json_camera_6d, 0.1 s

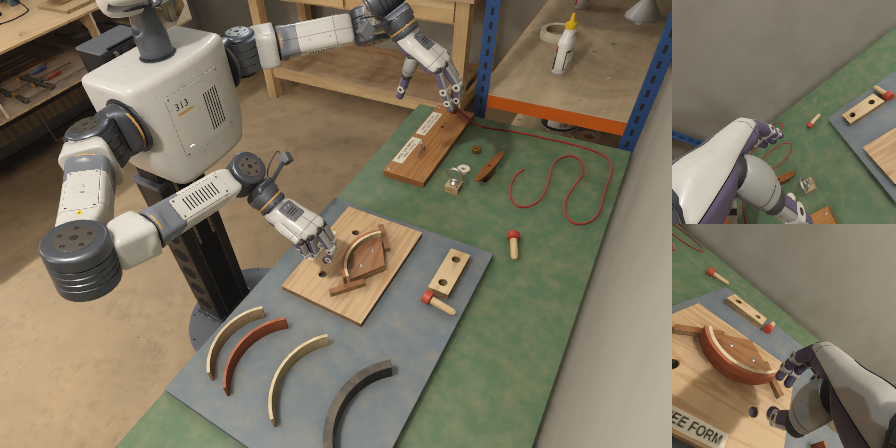R -35 60 978, 27 75 60, 80 16 -57, 33, tips 15 21 124, 24 70 125, 6 68 125, -10 40 66, -22 39 60. L 188 -262 996, 10 71 70, -84 -32 44, 96, tips 15 12 123, 21 -106 124, 4 -106 125, -13 -107 122, -28 -104 102. Base. Camera 831, -10 -71 -70
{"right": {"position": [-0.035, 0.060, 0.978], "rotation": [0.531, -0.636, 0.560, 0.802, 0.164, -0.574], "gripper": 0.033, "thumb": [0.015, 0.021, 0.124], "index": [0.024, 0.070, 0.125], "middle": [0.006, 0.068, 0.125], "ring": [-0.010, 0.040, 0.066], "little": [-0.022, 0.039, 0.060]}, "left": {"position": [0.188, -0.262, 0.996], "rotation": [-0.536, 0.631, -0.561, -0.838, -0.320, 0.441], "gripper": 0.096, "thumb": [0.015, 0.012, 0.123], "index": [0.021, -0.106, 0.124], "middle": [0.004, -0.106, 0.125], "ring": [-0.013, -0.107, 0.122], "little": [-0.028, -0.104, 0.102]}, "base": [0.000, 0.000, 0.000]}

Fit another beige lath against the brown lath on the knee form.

{"right": {"position": [-0.083, 0.089, 0.958], "rotation": [0.524, -0.639, 0.564, 0.820, 0.198, -0.537], "gripper": 0.027, "thumb": [0.015, 0.026, 0.124], "index": [0.023, 0.068, 0.125], "middle": [0.006, 0.067, 0.125], "ring": [-0.010, 0.039, 0.066], "little": [-0.021, 0.039, 0.060]}, "left": {"position": [0.189, -0.262, 0.996], "rotation": [-0.536, 0.632, -0.560, -0.838, -0.320, 0.441], "gripper": 0.096, "thumb": [0.015, 0.012, 0.123], "index": [0.021, -0.106, 0.124], "middle": [0.004, -0.106, 0.125], "ring": [-0.013, -0.107, 0.122], "little": [-0.028, -0.104, 0.102]}, "base": [0.000, 0.000, 0.000]}
